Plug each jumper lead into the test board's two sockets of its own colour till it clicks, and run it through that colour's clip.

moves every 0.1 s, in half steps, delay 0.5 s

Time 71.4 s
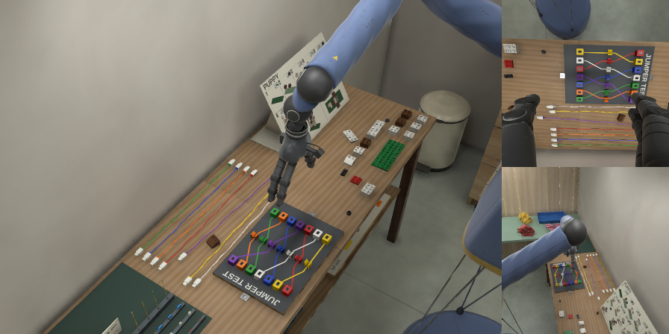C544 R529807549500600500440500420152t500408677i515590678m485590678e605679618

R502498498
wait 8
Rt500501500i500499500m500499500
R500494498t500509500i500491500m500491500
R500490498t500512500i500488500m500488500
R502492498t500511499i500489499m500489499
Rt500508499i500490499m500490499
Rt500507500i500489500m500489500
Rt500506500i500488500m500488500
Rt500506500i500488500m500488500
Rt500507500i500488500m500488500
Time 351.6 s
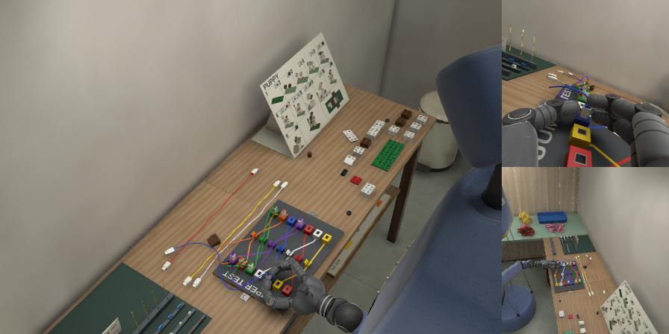C544 R509852498420510560554468578015t500480659i515515658m485520661e666812499

Re494496515
Rt500501500e480492530
Re471488540
Re469486541
Re467486540
Re465488539
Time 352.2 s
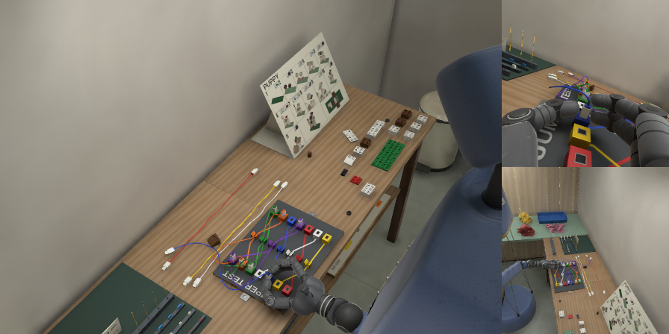C544 R509852498420510560554468578017t500479658i515518660m485519661e666812499

Re465488539
Re464486537
Re463486534
Re464486532
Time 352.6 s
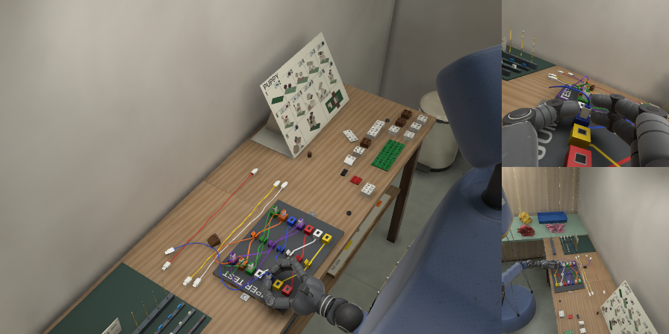C544 R509852498420510559554468578016t500480658i515518660m485519661e659810508

hold
Re491496511
R501498498
hold
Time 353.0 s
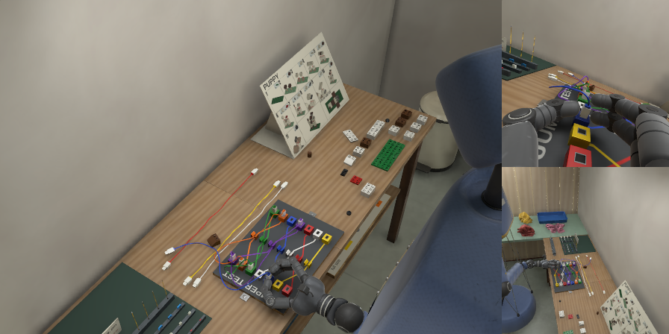C544 R509852498420510559554468578016t500480658i515518660m485519661e651807515

hold
hold
R509482491t500498500i500502500m500501499e524500491
R515464485e548500480
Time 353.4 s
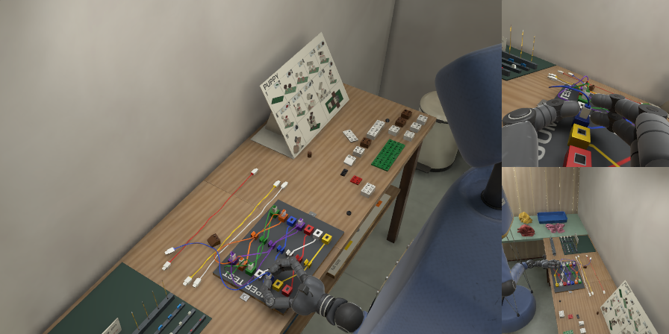C544 R509852498420510559554468578016t500480658i515518660m485519661e648806518

R514440489502500495500m500501500e561496481
R500426504504498486500e536480514
R471448542505492463500e497456562
R440482576512488439500e470438592
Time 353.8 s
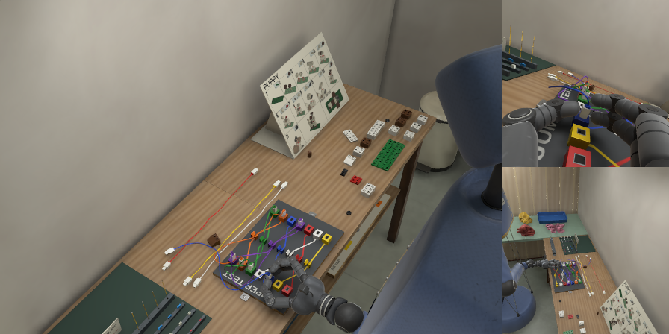C544 R510851498420510560554468578016t500480658i515518660m485519660e649806517

R436498581511484437500e464430596
R446500568507482444500e469422594
R454498560506480448500e473416591
R463496549506482457500e482418580
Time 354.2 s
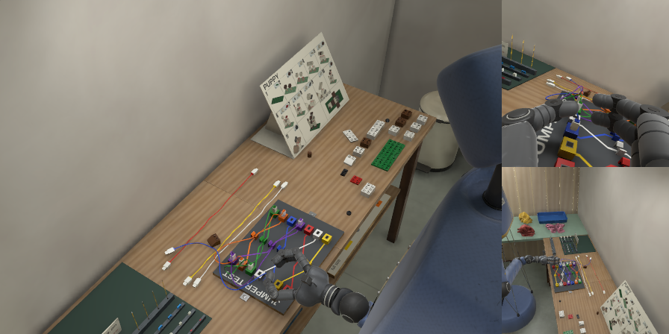C544 R509839500421520558547459578019t500478658i515520660m485520660e655802520

R475496533505484469500e493432560
R480498522504484476500e500438550
R479498519503484477500e496438549
R479498519503486477500e490438548
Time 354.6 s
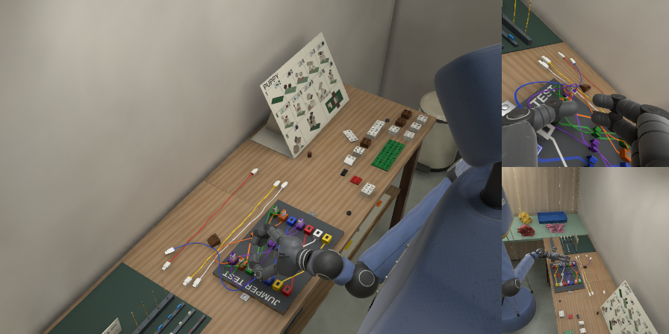C544 R496841516429548551515439578019t500478658i515520660m485520660e647788538

R479500519503486477500e492454534
R479500519503484477500e499476517
R479500517506482476500e498492505
R479500513510476474500e484500502
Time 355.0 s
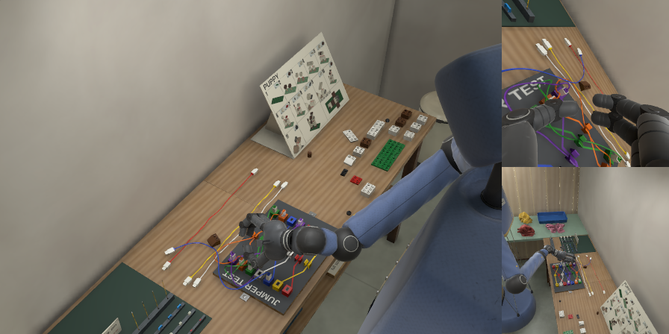C544 R491841523434559546494434575019t500478658i515520660m485520660e644776549

R474500508513468471500e471502502
R474500508514466469500e457504503
R471500507516464468500e440500506
R464502506524448460500e417486514
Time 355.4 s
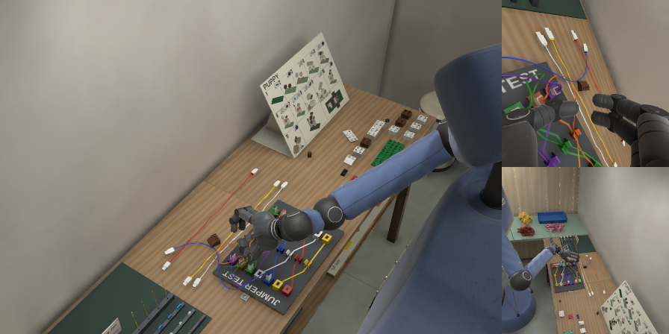C544 R486841527440567543475433570019t500478658i515520660m485520660e640770554

R456500500531430450500e394470521
R453500501534422447500e385456523
R452500499533418449500e385448521
R452500499530414452500e393444518
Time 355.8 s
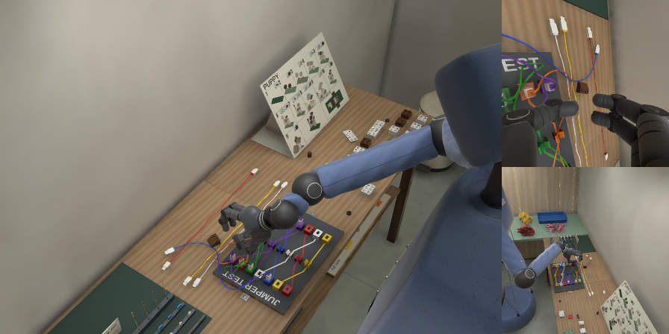C544 R481842530445575537445434552019t500478658i515520660m485520660e631770555

R452498499527414455500e398442514
R452498499524412456500e402444509
R452498499522410460500e404444504
R452498500519410462500
